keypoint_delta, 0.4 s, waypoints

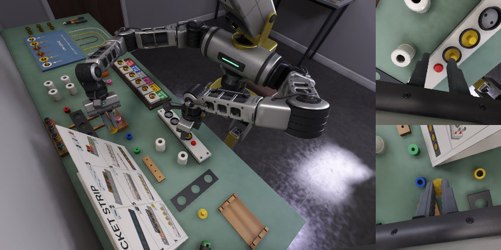R -238 592 435, 21 93 -31, -82 -1 -58, 12. L 44 604 426, -7 100 3, 40 0 92, 30. Base. Camera 696, 7 79 61, 100 -9 0

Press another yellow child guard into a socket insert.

R653493568492500493511500506 L556501338464493515464493516
